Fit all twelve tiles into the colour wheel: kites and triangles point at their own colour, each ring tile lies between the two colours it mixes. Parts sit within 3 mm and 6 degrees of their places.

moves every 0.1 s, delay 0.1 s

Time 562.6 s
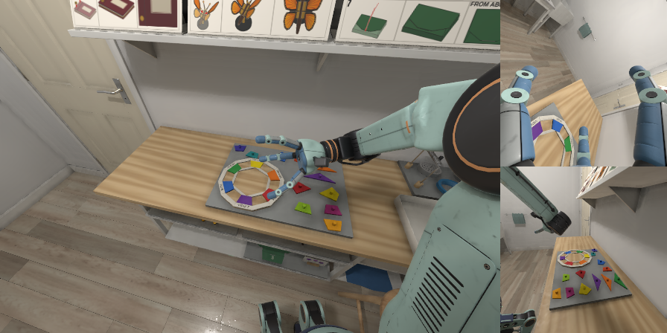C547 R511586330402517490483456588142t500418647i571541647m429541647e557519273

hold
B501502499
B504506497
B509512493
B513518489
B517524486
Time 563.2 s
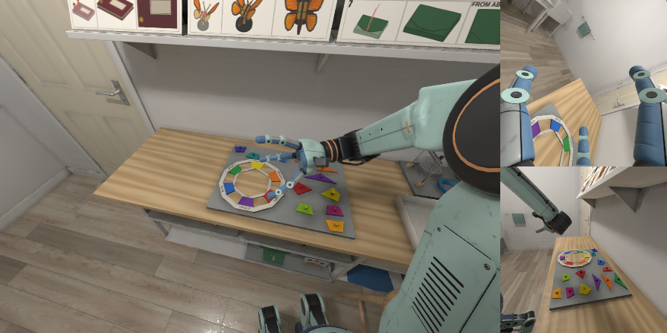C547 R511585331402517490483456588142t500418647i571541647m429541647e557519272

B520528485
B522531483
B523533481
B525535480
B525535480
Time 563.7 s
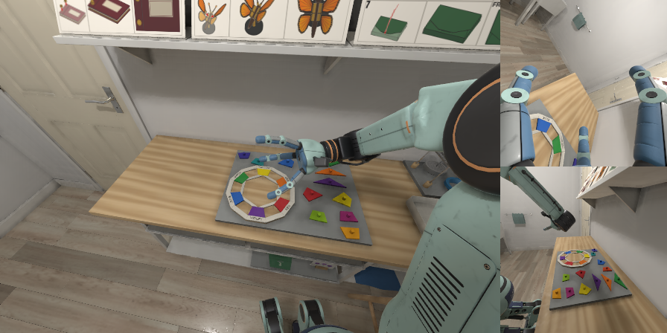C547 R511586330402517490483456588142t500418647i571541647m429541647e558519272

B525534480
B523531482
B520528484
B517524486
B514520488
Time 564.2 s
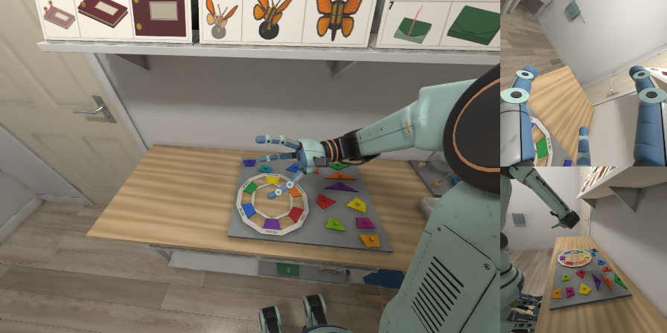C547 R511586330402517490483456588142t500418647i571541647m429541647e558519272

B510514492
B505508496
hold
hold
hold
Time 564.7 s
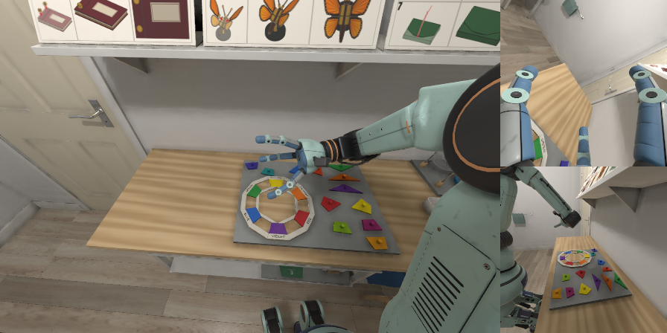C547 R511586330402517490483456588142t500418647i571541647m429541647e557519273

hold
hold
hold
hold
R502503501501500499500t500509500i492495500m508495500
R504507503504499497500t500512500i490494500m510494500
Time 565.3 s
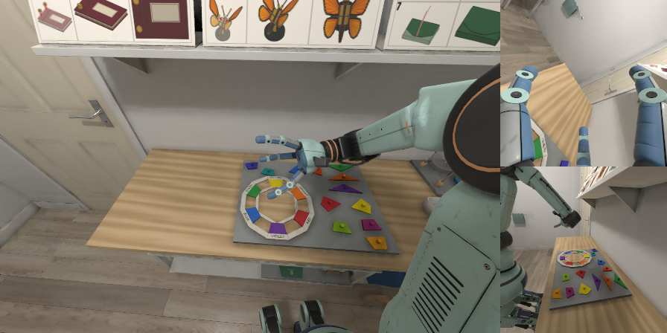C547 R511586330402517490483456588142t500419647i570541647m430541647e557519273

R511517507508497492500t500511500i491495500m509495500
R518528511513496487500t500508499i491495499m509495499
R525537516517495483500t500506500i491495500m509495500
R531541520519494479500t500505500i491495500m509495500
R536542523520494478500t500506500i490494500m510494500
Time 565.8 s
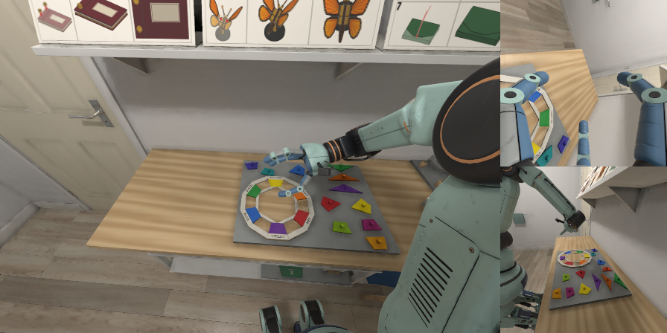C547 R521600336409540490466443575110t500435647i554531647m446531647e559521277

R539540525520494478500t500507500i490494500m510494500
R541536526519494477500t500508500i490494500m510494500
R543534528519494477500t500508500i490494500m510494500
R545530529519494477500t500508500i490494500m510494500
R547526530519493477500t500508500i489494500m511494500
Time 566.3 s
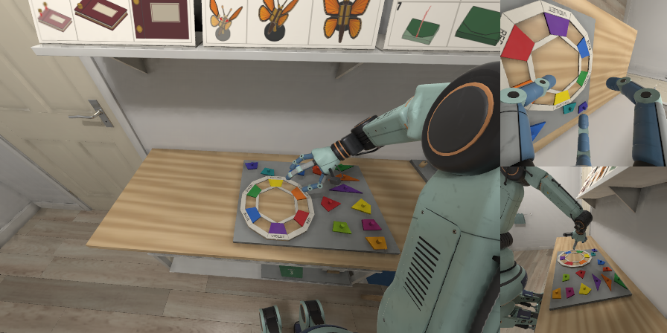C547 R544622351434575501434441547080t500446647i539522647m461522647e562525283

R548521530517492477500t500509500i489494500m511494500
R551518532517492476500t500512500i490494500m510494500
R551513531517490476500t500512500i495497500m505497500
R552510530516488476500t500512500i496498500m504498500
R554506529514486475500t500503499i497499499m503499499
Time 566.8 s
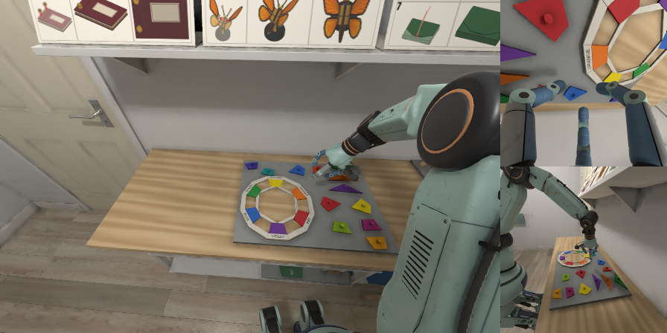C547 R572632368468593520408465517048t500463647i526515647m474515647e565528287

R554504526512482475500t500507498i489494496m511494496
R552504516506477476500t500505500i499500500m501500500
R547506503498473479500t500503501i502501501m498501501
R536509488490473485500i504502501m497502501
R524512476485477491500t500502500m498501500
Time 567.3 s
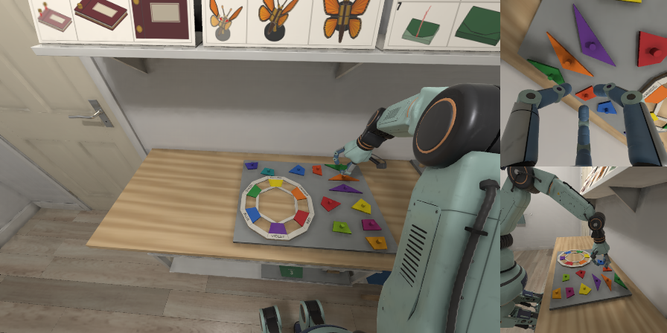C547 R600636376497597522404503474038t500470647i523513646m477513646e570533292

R516514474485483495500t500502500i501500500
R509515478488489498500
R505515485491493499500
R502514493
R500510498498499500500
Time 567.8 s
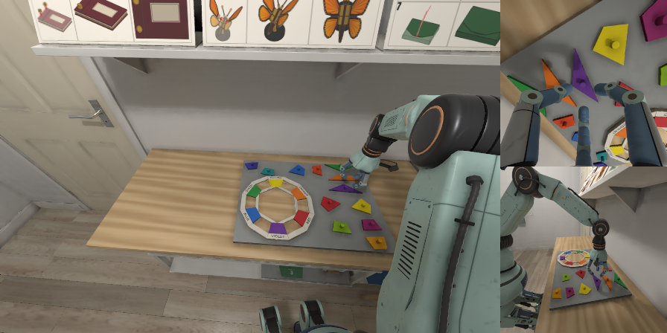C547 R606644364500600501413500450039t500472647i524513646m476514646e574538296

R500507499
R500504500
hold
hold
R500500500
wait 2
R499504502t500505500i496498501m503498501
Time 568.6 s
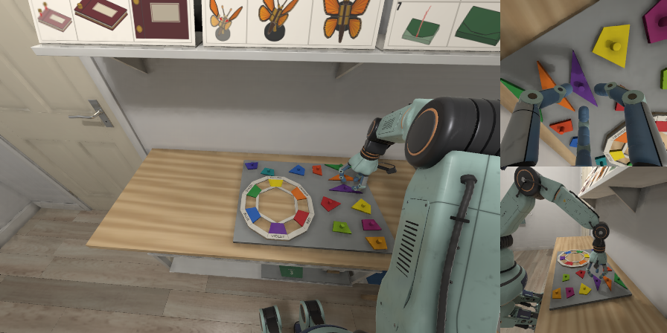C547 R606646364500600500414500450039t500472647i524513646m476514646e575539297

R498508504
R498512504500501500500t500505500i496498500m504498500
R499515504t500505500i495497500m505497500
R499515502t500505500i495497500m505497500
R499514501t500505500i495497500m505497500
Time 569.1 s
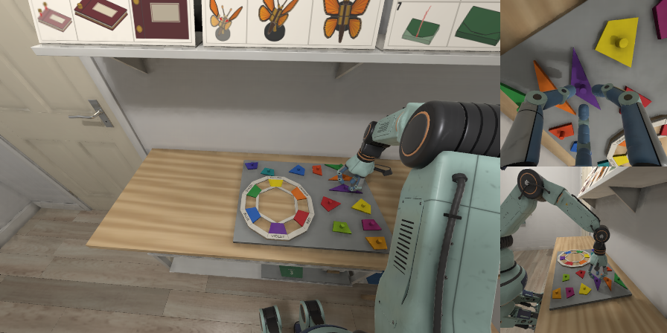C547 R606651366500600500413500451028t500478647i519511647m480512647e575542300

R499511500t500505500i495497500m505497500
R500507500t500505500i495497500m505497500
R500503500t500505500i495497500m505497500
Rt500505500i494497500m505497500
Rt500500499i499499499m505497499
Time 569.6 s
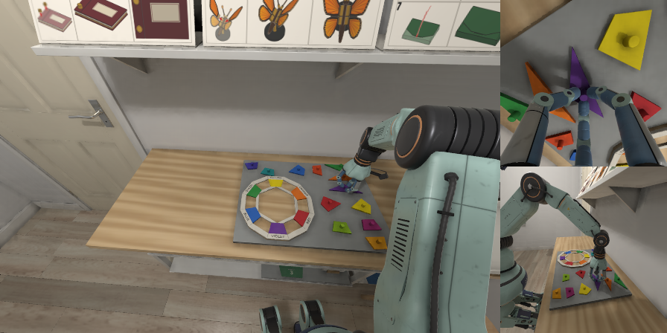C547 R606656366500600500413500451012t500486647i512507647m488507647e576544301

Rt500502499i497498498m502499499
Rt500508496i489494494m509495495
Rt500513494i483491490m514492491
Rt500513494i483490490m515491491
R500496500
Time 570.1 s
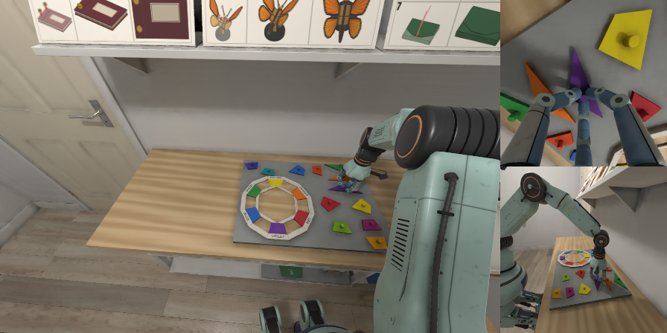C547 R606656366500600500413500451007t500488646i510506647m490506647e576544301

R500490500
R499484500500501500500
R497480498500504500500m515492491
R489481495500513500500
R479483492500522500500
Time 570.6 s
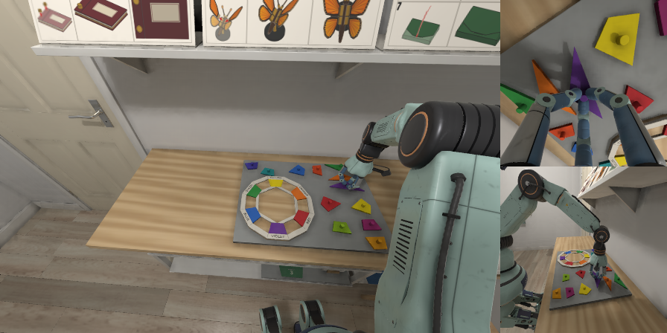C547 R605650366500600500412500453007t500488646i510506647m490506647e574541299

R470488488500533500500i484489490m516491490
R465494485500540500500t500514493i482488488m518490489
R461498484500543500500t500516492i480487487m519489487
R460500483500544500500t500516491i479487485m520489486
R460500483500545500500
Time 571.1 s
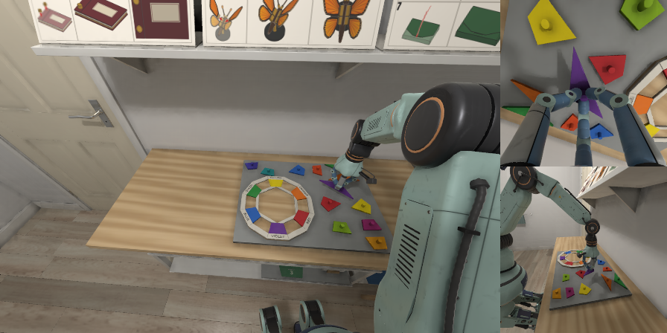C547 R589645359500600500401500514007t500488647i510506647m491505647e566532292

R461500484500545500500
R460500484500545501500
R461500484500544501500
R460500483500545500500
R460500483500545500500
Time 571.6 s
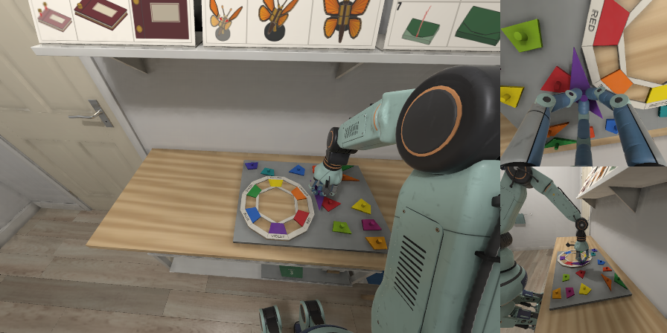C547 R567645350500600500444500583006t500489646i510506647m491505646e556526285

R460499484501545501500
R460500483502545501500
R460500483504545502500
R460500483506545502500
R462501484507543503500
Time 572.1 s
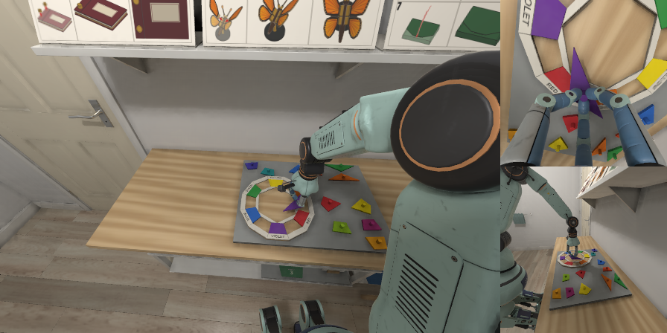C547 R545645341501600503525497597006t500489646i510506647m491505646e549521277

R464503484507540504500
R471506487506532504500
R478508491506525503500
R487509494504516502500
R494509497503507502500
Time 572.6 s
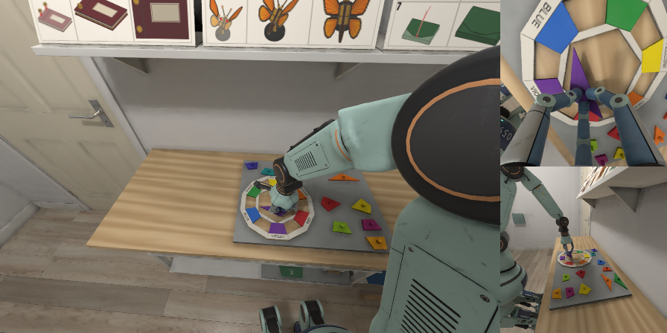C547 R527647334502599515580490559006t500489646i510506647m491505646e544519272

R498507499502503501500t500514493i482488488m517491489
R499504500t500511494i485489490m514493491
R500502500
hold
hold
